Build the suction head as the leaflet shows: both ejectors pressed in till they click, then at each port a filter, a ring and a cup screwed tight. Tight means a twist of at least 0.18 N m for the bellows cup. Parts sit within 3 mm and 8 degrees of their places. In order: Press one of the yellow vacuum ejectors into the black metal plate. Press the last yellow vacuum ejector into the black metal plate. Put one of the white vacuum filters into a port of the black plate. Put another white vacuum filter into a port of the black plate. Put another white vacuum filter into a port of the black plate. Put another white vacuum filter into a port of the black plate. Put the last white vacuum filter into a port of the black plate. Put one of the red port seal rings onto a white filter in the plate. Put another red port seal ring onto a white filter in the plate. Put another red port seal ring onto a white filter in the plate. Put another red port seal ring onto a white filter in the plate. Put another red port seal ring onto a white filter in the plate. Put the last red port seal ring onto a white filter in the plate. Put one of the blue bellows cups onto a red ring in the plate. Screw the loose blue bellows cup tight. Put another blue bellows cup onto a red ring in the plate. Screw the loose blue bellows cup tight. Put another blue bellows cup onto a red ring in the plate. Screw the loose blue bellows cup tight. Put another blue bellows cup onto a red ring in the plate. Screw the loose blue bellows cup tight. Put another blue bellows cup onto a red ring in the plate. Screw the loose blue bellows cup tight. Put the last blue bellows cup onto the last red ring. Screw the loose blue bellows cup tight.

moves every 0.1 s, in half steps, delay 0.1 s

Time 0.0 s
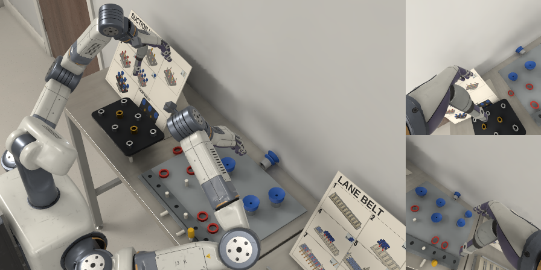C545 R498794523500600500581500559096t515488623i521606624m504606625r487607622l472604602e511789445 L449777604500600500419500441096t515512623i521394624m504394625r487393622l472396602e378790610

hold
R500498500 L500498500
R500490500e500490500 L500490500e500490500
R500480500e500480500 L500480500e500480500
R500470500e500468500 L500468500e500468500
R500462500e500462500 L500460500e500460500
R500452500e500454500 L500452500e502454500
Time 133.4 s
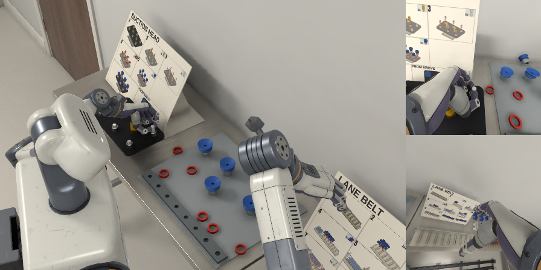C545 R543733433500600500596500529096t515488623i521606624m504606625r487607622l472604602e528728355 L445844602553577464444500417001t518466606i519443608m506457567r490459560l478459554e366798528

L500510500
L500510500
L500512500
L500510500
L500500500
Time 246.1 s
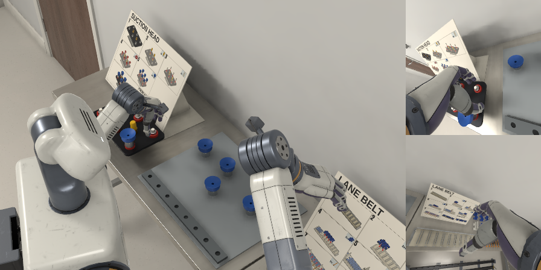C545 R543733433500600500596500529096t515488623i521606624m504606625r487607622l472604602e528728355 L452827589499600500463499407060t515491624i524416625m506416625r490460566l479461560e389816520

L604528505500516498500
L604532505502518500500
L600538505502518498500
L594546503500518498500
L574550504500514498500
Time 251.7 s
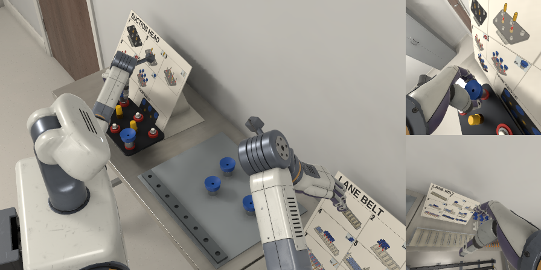C545 R543733433500600500596500529096t515488623i521606624m504606625r487607622l472604602e528728355 L415835641500600500550500414039t515480624i524426625m506426625r490458556l478458551e402805542

L502506498
L502508498
L500510500
L500510500
L500506500
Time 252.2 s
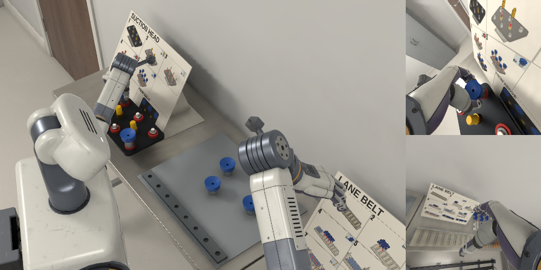C545 R543733433500600500596500529096t515488623i521606624m504606625r487607622l472604602e528728355 L415837641500600500550500414039t515480624i524426625m506426625r490458556l478458551e403805542

hold
hold
L500506500498546500500t502480495i498510498m500509498r500499499
L500506500498592500500t502479495i498511498
L498504498500614500500t503479495
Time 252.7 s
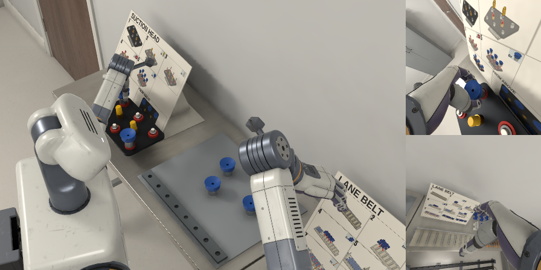C545 R543734432500600500596500529096t515488623i521606624m504606625r487607622l472604602e528728355 L415837641500600499532499405039t515480624i524426625m506426625r490457556l478458551e400805541

L498502500502616498500m501510497
L498496502502614498500t501481495i499513497m500510497
L500494504502610498500t501482496i499512498m500508498
L502494502502606498500t500483496i499511498
L502494502502600498500t500486497i499508499m500505499
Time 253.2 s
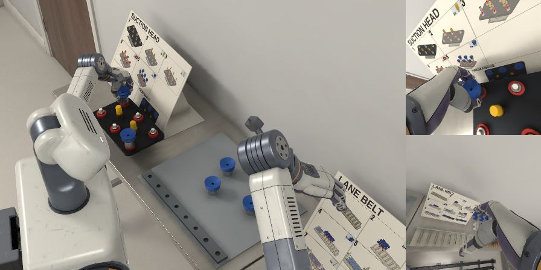C545 R543733433500600500596500529096t515488623i521606624m504606625r487607622l472604602e528728355 L415838641499600498438498422032t516476624i523429625m506430624r490457556l478458551e386798543

L502490502502568496500t500494499i500503499m500502499
L502486502502526498500t501500500i500499500m500499500
L502486500502472500500t501502500i500497500m500497500e493526478
L502488500502424500500t500503500i500495500m500495500e493566446
L500490498502396500500t500504500i500494500m500493500r500501504l500501501e501578438
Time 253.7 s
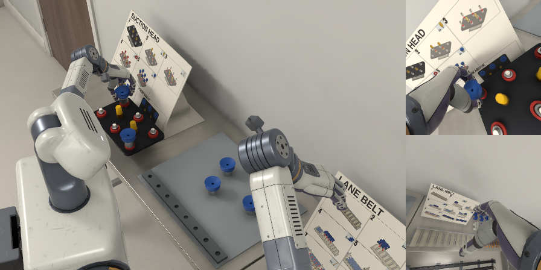C545 R543733433500600500596500529096t515488623i521606624m504606625r487607622l472604602e528728355 L415838641499600499421499439039t516481624i524426625m506427625r490457556l478458551e387790550

L500492500502388500500t500505500i500494500m501494500l501503503e515566449
L500498500502386500500t499504500m501495500r500502507l501502505
L502502502502382500500t499502500i500499500m500499500l501501503
L500502502500382502500i500501500r500500504l500500502
L500500500500380502500r500500502l500500502
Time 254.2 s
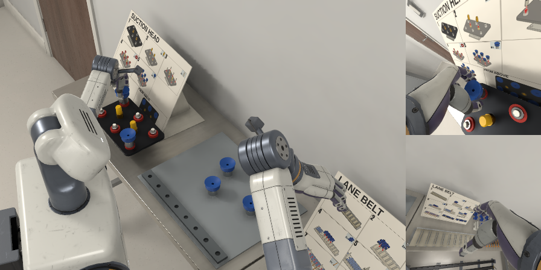C545 R543733433500600500596500529096t515488623i521606624m504606625r487607622l472604602e528728355 L415836641501600499507499400051t515486624i524420625m506420625r490459563l479461556e393805539

L500500500500380502500m500501500r500500502
L500500500502380502500
L500498502502388504500r500500502l500500502
L500500500500392504500r500501501
L498498500500410502500t500495500i500505500m500505500
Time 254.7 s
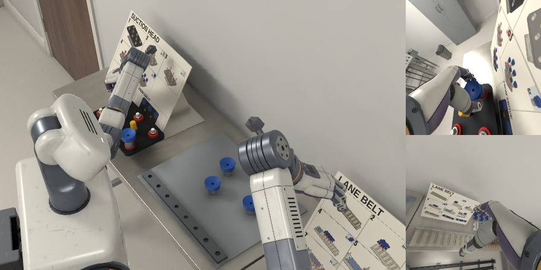C545 R543733433500600500596500529096t515488623i521606624m504606625r487607622l472604602e528728355 L415837641501600500592499462050t515486624i524421625m506421625r490459566l478461559e419797550

L498498498500448502500
L498498498500494502500i500505500m500505500l501500501
L500498500500548502500t500501500i500499500m500502500
L500500500500588500500t500494499i500503499m500503499
L500500498500608500500t501486498i499506499m500506498r500500498l500500498e413570440
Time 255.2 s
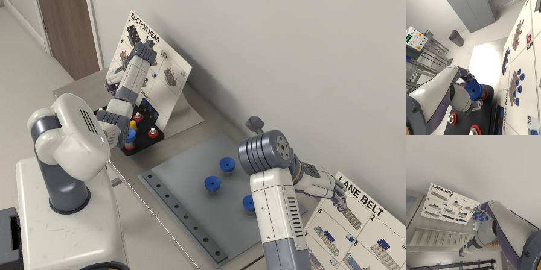C545 R543733433500600500596500529096t515488623i521606624m504606625r487607622l472604602e528728355 L415837641500600500589500454043t515482624i524424625m506425625r490460566l479461560e418799549

L498500498500614500500t501478496i499511499m500510497r500500497
L500500500500616500500t501480496i499510499m500510497l501500497
L500500500500618500500t501479495i499512498m500512497r500500497l501499497
L500500500500616498500r500500497
L500500500500616498500t501480495l500500498
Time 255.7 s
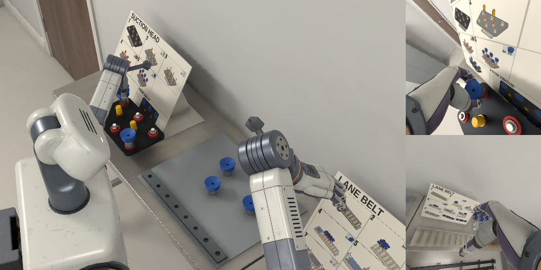C545 R543733433500600500596500529096t515488623i521606624m504606625r487607622l472604602e528728355 L415837641499600499506499400039t515479624i524425625m506425625r491460562l479460556e395806539

L500500500500614498500r500500497l500500498
L500500500500612498500
L500500500500610498500r500499497l500499498
L500500500500606498500t501483496i499510498m500510497
L502498500500572498500t500493499i499504500m500504499r499500500
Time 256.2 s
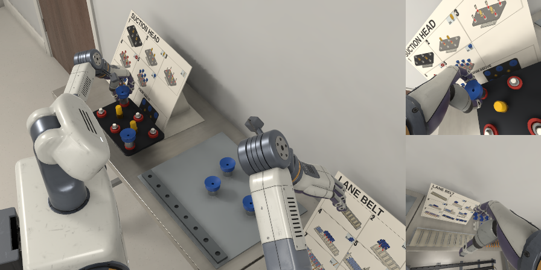C545 R543733433500600500596500529096t515488623i521606624m504606625r487607622l472604602e528728355 L415837641499600500420499440039t515480624i524426625m506426625r491460558l479460553e387792549

L502498500500528498500t500501500i500499500m500499500r500501501l500501501
L500500498500472498500t500502500i500497500m500497500
L500500498498424500500t500503500i500495500m500495500
L500500498500398500500e489566440
L502498500502394500500t500502500r500500501
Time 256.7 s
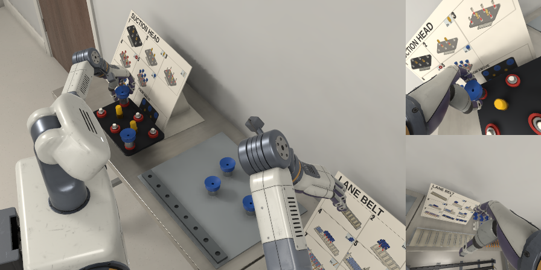C545 R543733432500600500596500529096t515488623i521606624m504606625r487607622l472604602e528728355 L415837641500600499442499419047t515484624i524421625m506421625r491461559l479461554e386797544

L500500500500392500500t500502500r500500502l500500503
L502502502500386500500m501500500r499499505
L502502502500384500500l500500503
L502500502500384502500l500500503
L500500500500382502500r500500502
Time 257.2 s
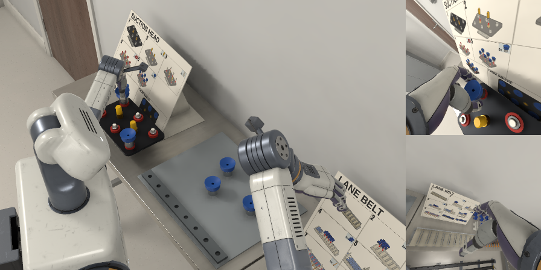C545 R543733433500600500596500529096t515488623i521606624m504606625r487607622l472604602e528728355 L415837641501600500536499407050t515485624i524421625m506421625r490460564l478461557e399805540

L500498500500382502500r500500502
L500500500498388502500l501500501
L500498502498392502500
L498498500498406502500t500495500i500505500m500505500
L498498498498444502500
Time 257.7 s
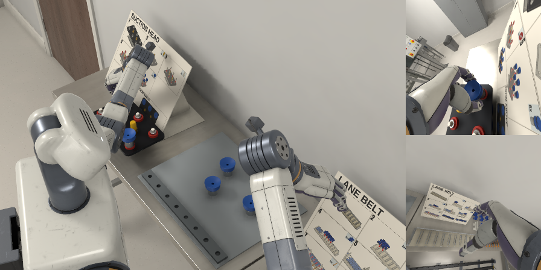C545 R543733433500600500596500529096t515488623i521606624m504606625r487607622l472604602e528728355 L415837641501600501597499476049t515485624i524421625m506421625r490460566l479461559e421793553

Lt500495500i500505500m500505500
Lt500501500i500501500m500502500
Lt501492499i499504499m500504499r500500499l500500499
L500500500t501483497i499508499m500507498r500500497l500500497
Lt502477495i499510498m499509497
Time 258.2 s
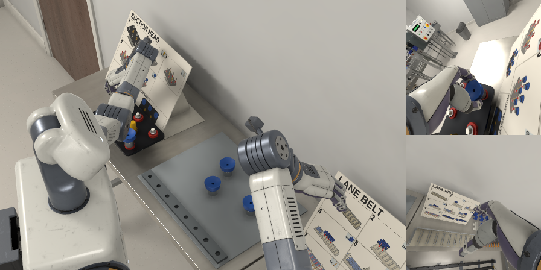C545 R543733433500600500596500529096t515488623i521606624m504606625r487607622l472604602e528728355 L415837641500600500599500484041t515482624i524425625m507426625r490460565l479461558e423790555

Lr500500497
L500500500500526500500t502478495i499512498m500510497r500500497l501499498
L500500500500568500500l501499498
L498500500500600500500r500500497l501499498
L498500500500610500500r500499497l500500498
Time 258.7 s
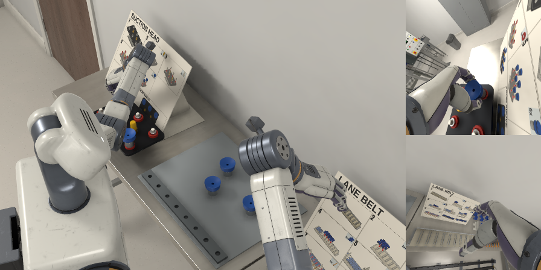C545 R543733433500600500596500529096t515488623i521606624m504606625r487607622l472604602e528728355 L415837641500600500585500447039t515480624i524426625m507426625r490460560l479460555e414800548

L500500500500614500500e405540451
L500500500500616500500r500499497l500500498
L500500500500616498500
L500500500500618498500
L502500500500616498500r500499499l500499499
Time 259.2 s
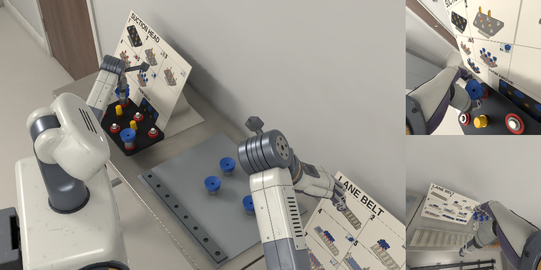C545 R543733433500600500596500529096t515488623i521606624m504606625r487607622l472604602e528728355 L415837641500600499509499400039t515480624i524426625m507426625r490459557l479460552e396805540

L502500500500610498500
L502500498500608498500
L502500498500606498500r499499499
L502500498498598498500t501485497i499508498m500507498
L502500498498560498500t501496500i500502500m500502500r500499500
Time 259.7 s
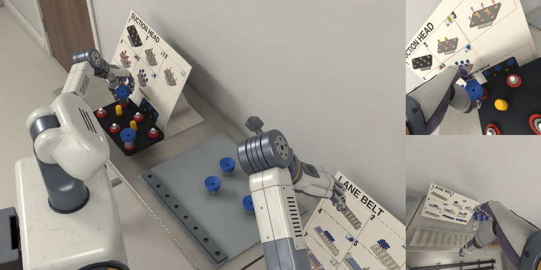C545 R542733433500600500596500529096t515488623i521606624m504606625r487607622l472604602e528728355 L415837641499600500418499443040t514480624i524426625m507426625r490458556l478459551e387790549

L502500498500514498500t501501500i500499500m500499500r501501500
L502500498500456500500t501503500i500496500m500496500e490544466
L500500498500414500500t501503500i500495500m500495500e499578442
L498500498500390500500
L500500500500386500500e526562453
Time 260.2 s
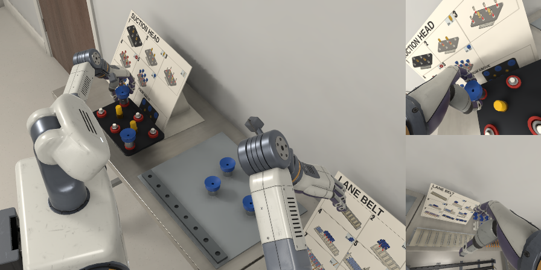C545 R543733432500600500596500529096t515488623i521606624m504606625r487607622l472604602e528728355 L415837641500600499438499422048t515484624i524422625m507422625r491459556l478459551e387795546

L502500502500386500500t500501500r500501502l500501504
L502500502502382500500r499501506l500501503
L500498502502382502500r499501505l501502506
L500498502500382502500
L500498502500382502500r500499504l500500503
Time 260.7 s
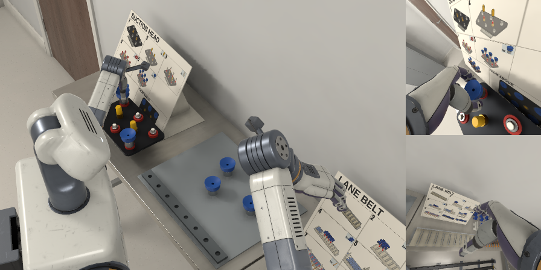C545 R543733433500600500596500529096t515488623i521606624m504606625r487607622l472604602e528728355 L415837641501600499543499410050t515485624i524420625m507421625r490460562l479461557e403806540

L502498502500380502500l500500502
L500498502500388504500l500500502
L500498502500394504500i500501500r500500502
L498498500500422502500t500495500i500505500m500505500r500501502
L498496498500460502500
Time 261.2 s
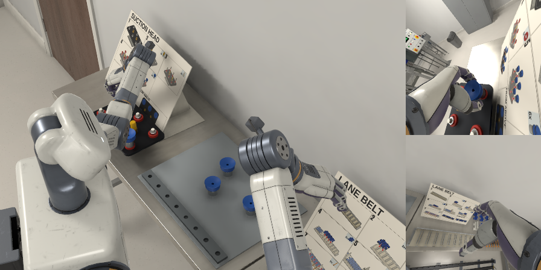C545 R543733433500600500596500529096t515488623i521606624m504606625r487607622l472604602e528728355 L415837641501600500597499474050t515485624i524421625m507421625r490459565l478461559e421796551

L498498498500512502500t500495500i500505500m500505500
L500500500500562500500t500501500i499505500m500502500
L500500500500596500500t500493499i499504499m500503499r500500499
L500500500500610500500t501484497i499507499m500507498r500500497l501500497e413566440
L500500498500614500500t501477495i499510498m499510497
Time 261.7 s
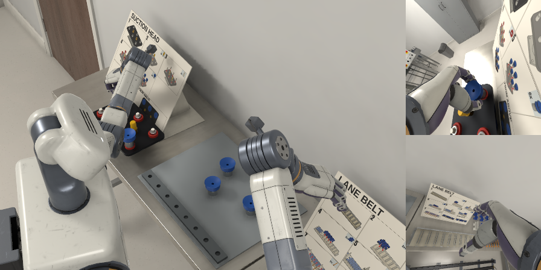C545 R543733433500600500596500529096t515488623i521606624m504606625r487607622l472604602e528728355 L415837641500600499574500433041t515481624i524425625m506425625r490460565l479461559e413803545

L500500500500616500500t501479495r500500497
L500500500500616498500t501479495i499512498m500512497r500500497l501500498
L500500500500616498500r500500497l500500498
L500500500502616498500r500500497l500500498
L500500500500614498500t500480495r500500497l500500498
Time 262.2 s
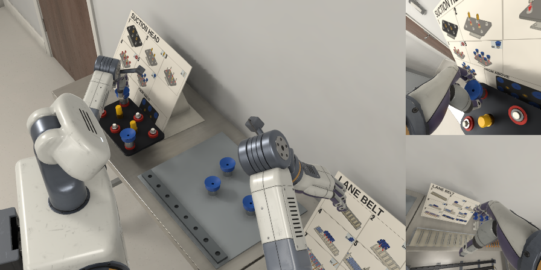C545 R543733433500600500596500529096t515488623i521606624m504606625r487607622l472604602e528728355 L415837641499600499480499402039t515480624i524426625m507425625r490460561l479461555e392804539

L500500500500612498500
L500500500500610498500r500499497l500499498
L500498500500598496500t501485497i499508498m499508498r500499499
L500498500500560496500t501496500i500502500m500502500r500500501l500500501
L500498500500512498500t500501500i500498500m500499500
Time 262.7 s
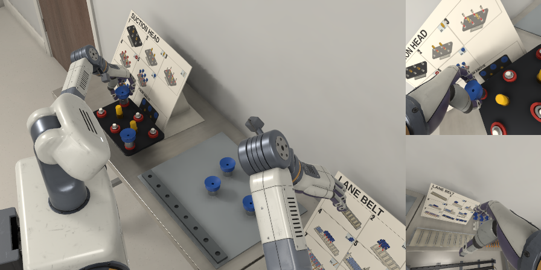C545 R543733433500600500596500529096t515488623i521606624m504606625r487607622l472604602e528728355 L415837641500600500415500448040t515480624i524426625m506425625r490460558l479460552e388791549

L500500498498456500500t500503500i500496500m501496500
L500500498498414500500t500503500i500495500m500495500
L500500498500394500500e497568440
L502498500502388500500t500502500m500499500
L504500502500386500500r500500502l500500502
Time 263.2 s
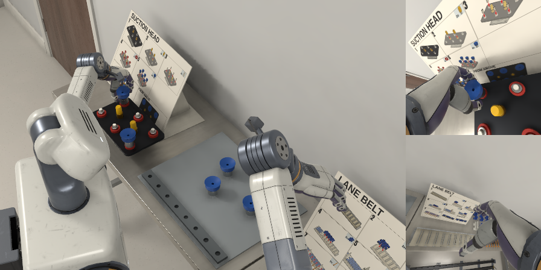C545 R542733432500600500596500529096t515488623i521606624m504606625r487607622l472604602e528728355 L415837641500600499464499407049t515484624i524421626m507420625r490460560l479460554e388801540

L502500502500384500500m500501500l500500503
L502500502500382502500l500500503
L502500500500382502500i499501500r500500502l500500503
L500500502500384502500r500500502
L500500502498384502500
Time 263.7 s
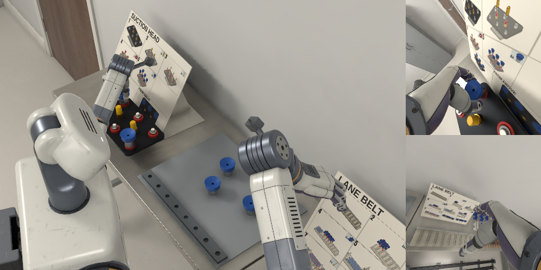C545 R543733433500600500596500529096t515488623i521606624m504606625r487607622l472604602e528728355 L415837641502600500562499421049t515485624i524421626m507421625r490460563l478460558e407805542

L500500502498390502500r500500502l501500501
L500498500498396502500
L498498498498422502500t500495500i500505500m500505500r500500502
L498498498498460502500
Li500505500m500505500
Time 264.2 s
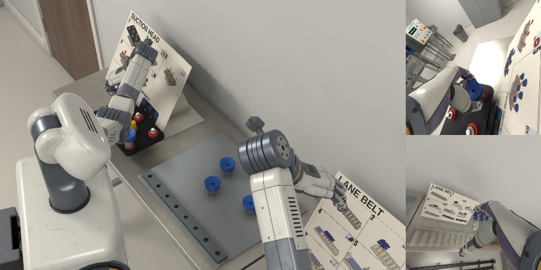C545 R543733433500600500596500529096t515488623i521606624m504606625r487607622l472604602e528728355 L415837641501600501599500483045t515483624i523423626m507423625r491460565l479460559e423792554

Lt500499500i500501500m500501500
Lt501491499i500505499m500503499r500499499l500500499
Lt501483497i499508499m499507498r500500497l500500497
Lt502478495i499511498m499509497
L500498500500508500500r500500497
L500500500500542500500t502478495i499513497m500511497r500500497l501500498
